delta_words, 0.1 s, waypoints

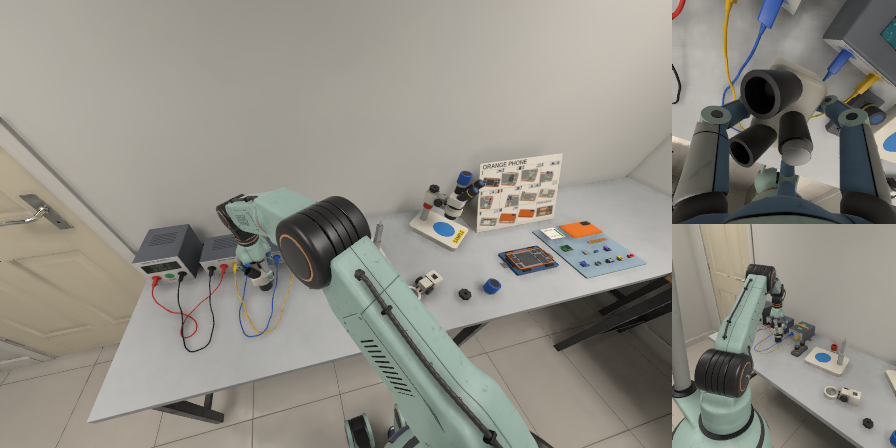R -247 626 423, 1 100 0, 97 -1 24, 67, tips 0 -38 152, 30 24 150, -37 29 151. Base. Camera 1498, 0 70 71, 100 0 0

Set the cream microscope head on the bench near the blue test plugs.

R right 1 up 2 ccw 1 tipleft 1 close 15t500533489i484480494m516481496
